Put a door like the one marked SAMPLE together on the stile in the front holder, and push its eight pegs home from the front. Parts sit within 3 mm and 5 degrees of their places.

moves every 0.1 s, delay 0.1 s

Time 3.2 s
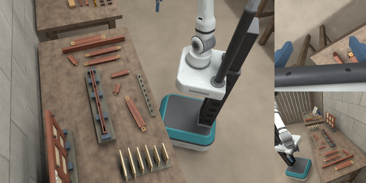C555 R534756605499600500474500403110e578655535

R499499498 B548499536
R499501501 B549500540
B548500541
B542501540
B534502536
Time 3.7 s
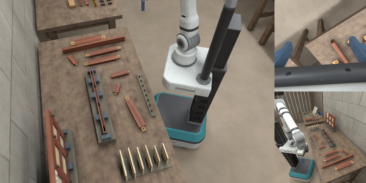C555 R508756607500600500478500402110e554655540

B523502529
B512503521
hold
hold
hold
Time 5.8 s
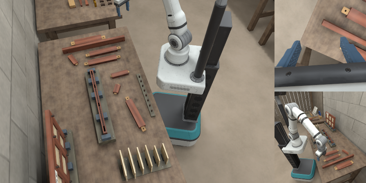C555 R473771603506600495426501433076e526665553

R469521497501527498500
R469521497502528498500
R468521498502528498500
R468522498502528498500
R468521497502528499500
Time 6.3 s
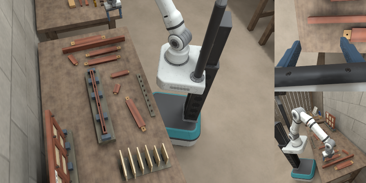C555 R457782602508600494403506476076e513674558

R468521497503528499500
R468521498503528499500
R468522498503529499500
R468521498503529500500
R469521498504529500500
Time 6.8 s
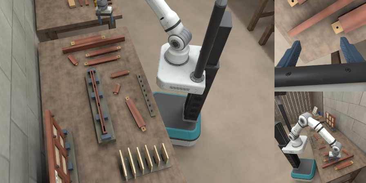C555 R441793600508600495404509525076e501686560

R469521498504529500500
R468521498503529501500
R467521498503529502500
R468521497503529502500
R468521497503529502500
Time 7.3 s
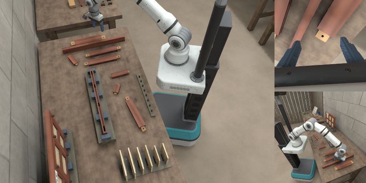C555 R425803599505600497428506570076e490699561

R468521498503529502500
R469520498503528503500
R475519499502524503500
R481515499501518502500
R489510500501510502500
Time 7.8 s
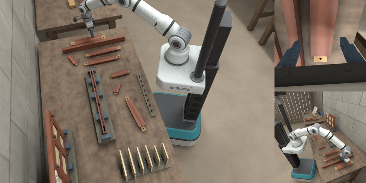C555 R410814598501600499467501594076e482712561

R495506500501504501500
hold
R500500500
hold
hold
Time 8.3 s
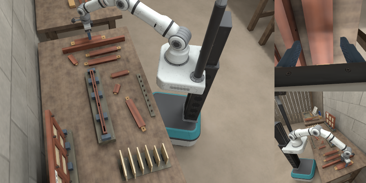C555 R408816598500600500473500596076e481714561

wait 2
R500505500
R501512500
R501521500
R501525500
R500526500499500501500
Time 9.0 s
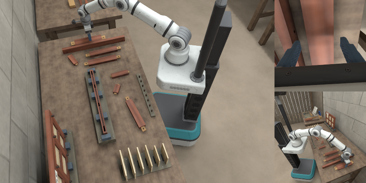C555 R408822598500600500473500596076e480718562

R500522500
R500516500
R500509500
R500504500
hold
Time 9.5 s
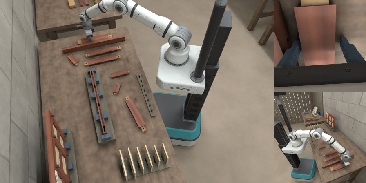C555 R408830598499600499473500596076e479723563

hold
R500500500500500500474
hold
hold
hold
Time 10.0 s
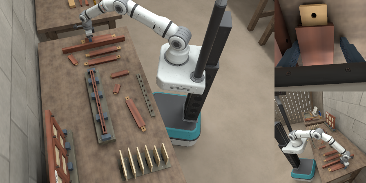C555 R408831598499600499473500596067e479723563

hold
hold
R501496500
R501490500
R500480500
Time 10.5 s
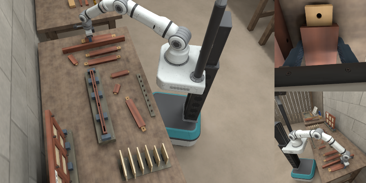C555 R408829598499600499473500596061e479722563

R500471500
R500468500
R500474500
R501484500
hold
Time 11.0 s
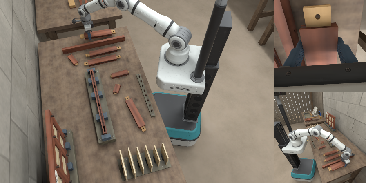C555 R408817598499600499473500596060e481714561

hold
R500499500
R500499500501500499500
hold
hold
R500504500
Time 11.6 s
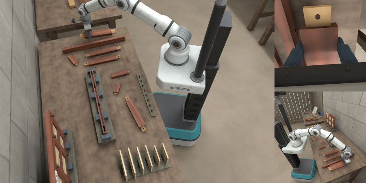C555 R408817598499600500473500596060e481714561

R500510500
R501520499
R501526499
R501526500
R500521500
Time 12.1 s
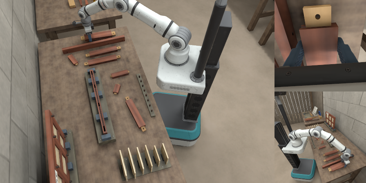C555 R408825598499600500473500596060e479720562

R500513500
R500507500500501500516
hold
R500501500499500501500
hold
